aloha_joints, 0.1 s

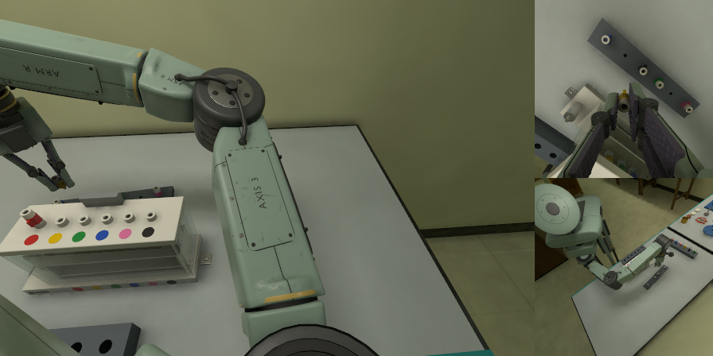R joints -35 109 -79 80 -73 103 44, 343 544 140, 0 1 -100, 97 -26 0, 12. Torso joints 610. Base. Head 26 46. Camera 228 35 481, 62 30 -72, 44 -90 0
[-0.613, 1.902, -1.379, 1.401, -1.275, 1.802, 0.770, 0.10, 0.610, 0.000, 0.000, 0.000, 0.453, 0.803]

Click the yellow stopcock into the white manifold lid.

[-0.574, 1.908, -1.303, 1.459, -1.247, 1.855, 0.450, 0.06, 0.610, 0.000, 0.000, 0.000, 0.454, 0.803]
